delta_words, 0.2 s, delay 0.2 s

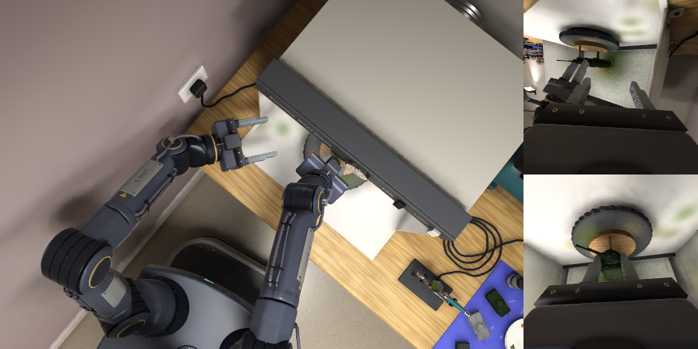R 169 1099 116, 40 82 41, -71 0 70, 35. L 7 1061 175, 92 31 24, -25 0 97, 72. Camera 1190, 0 100 8, 100 0 0

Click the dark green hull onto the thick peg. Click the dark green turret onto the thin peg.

R down 10 close 10 L right 0
